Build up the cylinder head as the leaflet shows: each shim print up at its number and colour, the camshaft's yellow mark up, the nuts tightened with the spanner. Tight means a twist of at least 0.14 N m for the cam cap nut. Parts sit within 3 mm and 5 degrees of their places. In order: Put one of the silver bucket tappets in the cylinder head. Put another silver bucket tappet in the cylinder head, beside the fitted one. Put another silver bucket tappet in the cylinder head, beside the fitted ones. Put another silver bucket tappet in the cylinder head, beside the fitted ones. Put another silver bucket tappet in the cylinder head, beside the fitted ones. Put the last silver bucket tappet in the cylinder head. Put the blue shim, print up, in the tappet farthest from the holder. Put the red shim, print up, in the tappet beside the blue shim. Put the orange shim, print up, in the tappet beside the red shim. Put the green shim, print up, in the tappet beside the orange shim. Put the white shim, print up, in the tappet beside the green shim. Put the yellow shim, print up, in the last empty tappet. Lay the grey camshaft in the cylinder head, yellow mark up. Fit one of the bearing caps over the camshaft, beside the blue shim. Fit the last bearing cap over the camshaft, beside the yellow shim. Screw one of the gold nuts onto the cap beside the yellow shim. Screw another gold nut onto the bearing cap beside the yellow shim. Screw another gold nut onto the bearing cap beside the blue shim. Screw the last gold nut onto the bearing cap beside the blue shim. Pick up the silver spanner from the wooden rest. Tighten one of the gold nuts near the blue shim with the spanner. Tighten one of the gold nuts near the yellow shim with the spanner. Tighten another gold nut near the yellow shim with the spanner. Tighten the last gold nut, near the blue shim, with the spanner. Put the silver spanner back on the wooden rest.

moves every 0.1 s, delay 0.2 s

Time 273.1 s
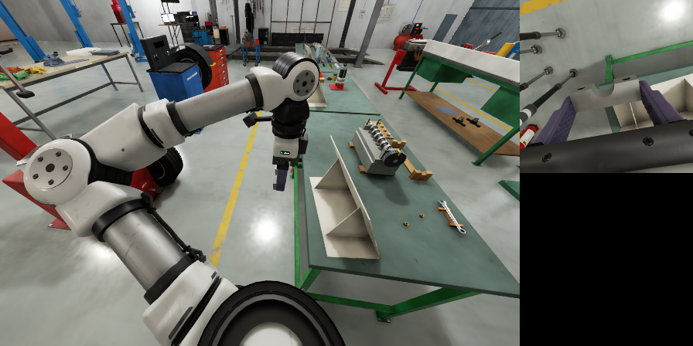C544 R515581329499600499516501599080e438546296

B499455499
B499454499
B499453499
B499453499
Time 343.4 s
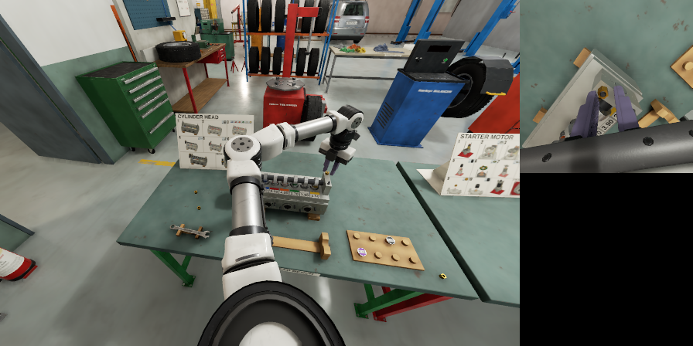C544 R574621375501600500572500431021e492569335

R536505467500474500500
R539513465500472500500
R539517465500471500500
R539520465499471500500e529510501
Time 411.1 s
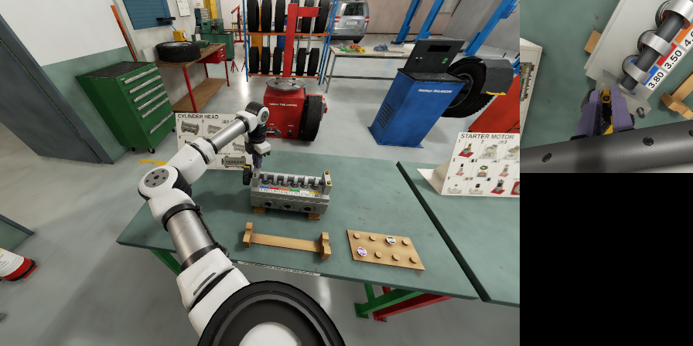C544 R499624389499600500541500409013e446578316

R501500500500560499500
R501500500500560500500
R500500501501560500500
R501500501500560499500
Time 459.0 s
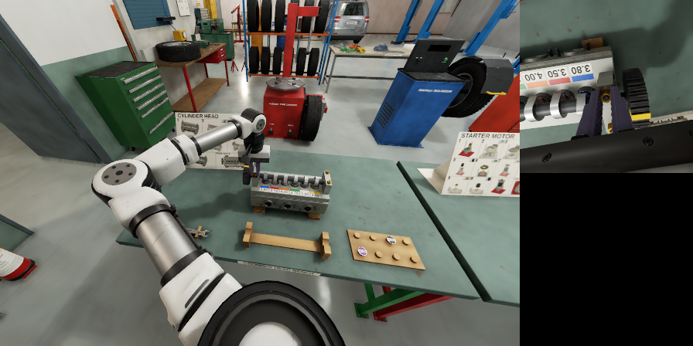C544 R497624375500600500402500518012e437565306

R500500500500557499500
R500500500500558499500
R500500500500558499500
R500500500500558499500
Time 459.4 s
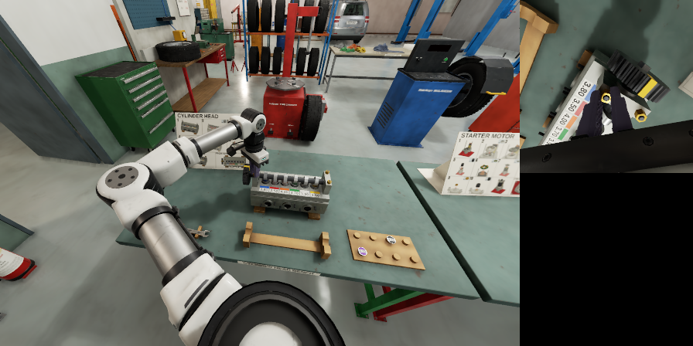C544 R497624375500600499456501590012e437569307

R500500500500557499500
R500500500500557499500
R500500500500558500500
R500500500500558500500
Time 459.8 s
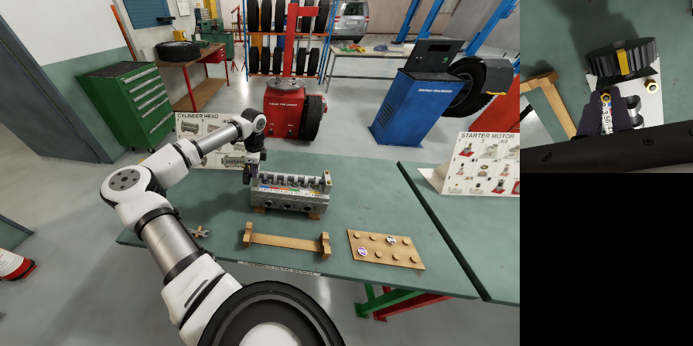C544 R497624375500600499527501596012e437570307

R500500500500558499500
R500500500500558499500
R500500500501557499500
R500500500501557500500
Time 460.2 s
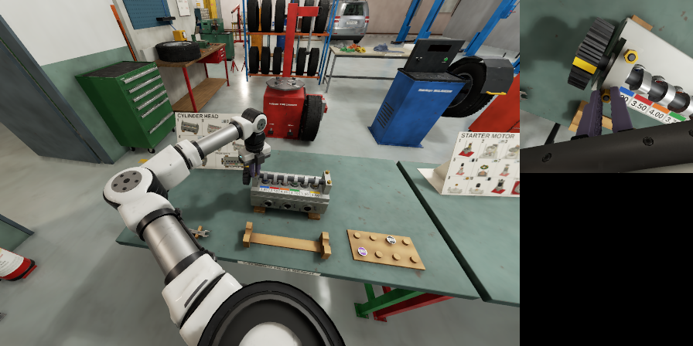C544 R497624375499600499590501545012e437572308

R500500501500554500500
R500500501500535500500
hold
hold
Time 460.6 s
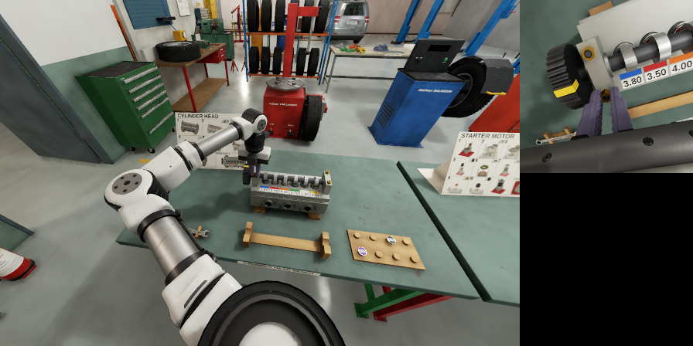C544 R497624375499600500594501466012e437573308

R500500500500500500500
hold
R500500500500500500510
R500500500500500500509
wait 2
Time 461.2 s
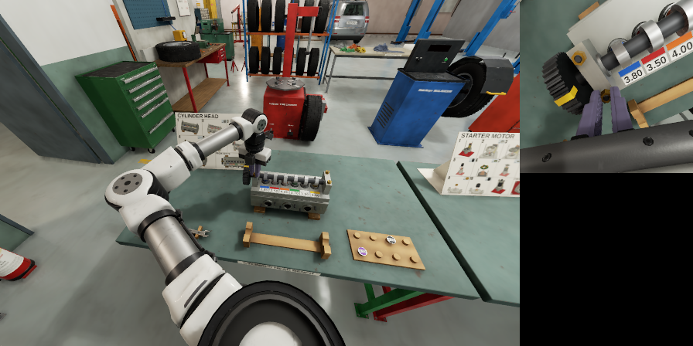C544 R497624375499600500589501455012e437573308

hold
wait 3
R500494500500499500500
R498487499500497500513e499498499
R491483494500492500500e494497493
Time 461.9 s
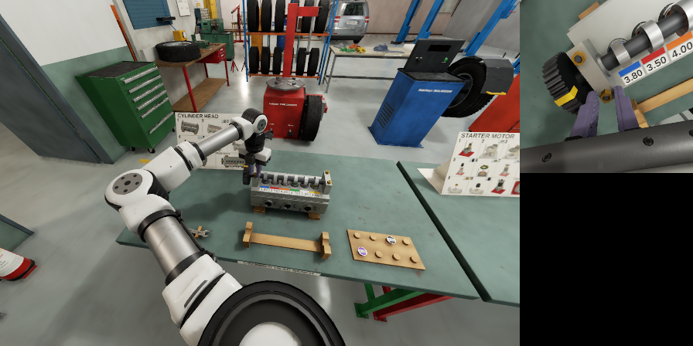C544 R497624375499600500589501455021e437573308

R484485489500486500500e487494484
R474495483500479500500
R467506479500473500500
R464518475500469500500
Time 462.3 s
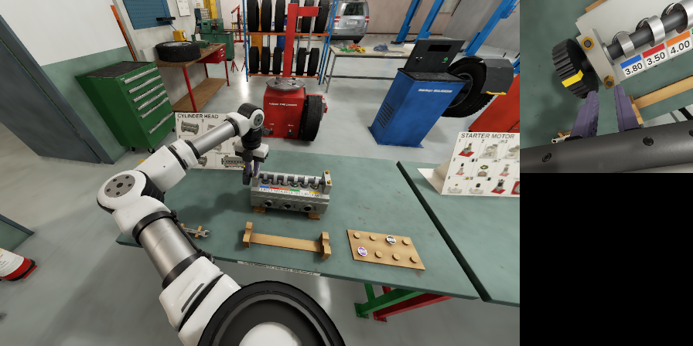C544 R492617372499600500595501468034e433571302

R463524474500467500500
R462527474500467500500
R462527474500468500500
R462527475500468500500
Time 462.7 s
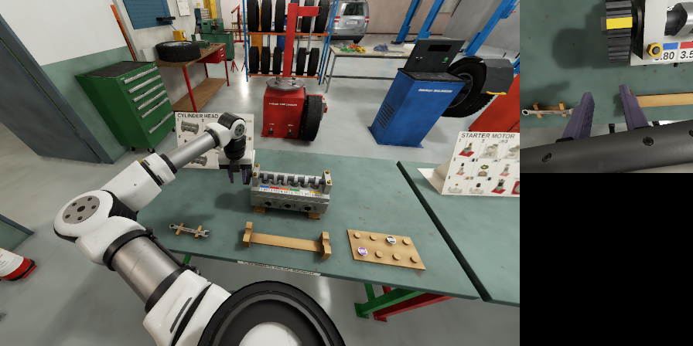C544 R477625362499600500599501513034e422575287

R462527475499468500500
R462527474499468500500
R463527474500468500500e490518460
R463528474500467500500e492520459
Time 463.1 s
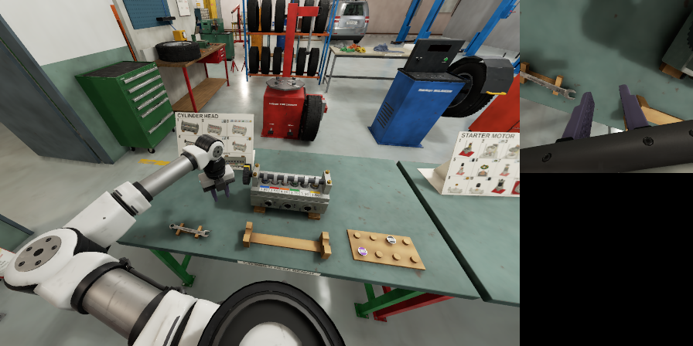C544 R461636351500600500583501556034e416580270

R463528475500468500500
R464526476499470501500
R467524478499472501500
R474520483500478501500
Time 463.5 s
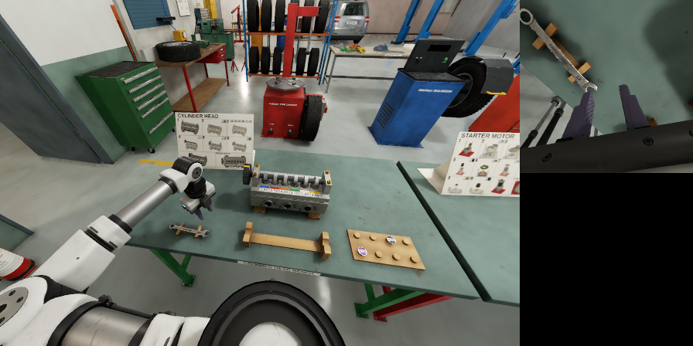C544 R447647342500600500553500585034e414586257

R483515488500485500500
R492508494500493500500
hold
R500500500
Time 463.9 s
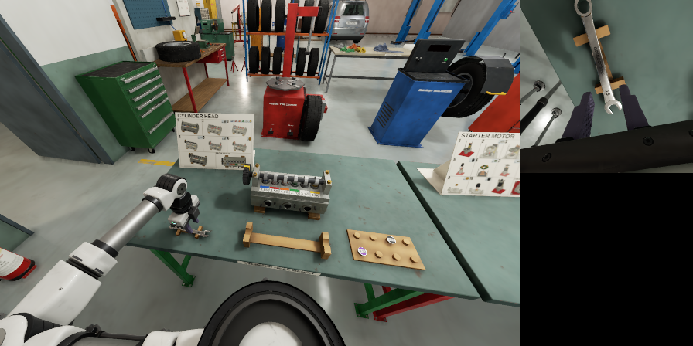C544 R436655335500600499523501597034e413590247

hold
R500501500500500500490
R500504501
R500508502500501500500
R499512502
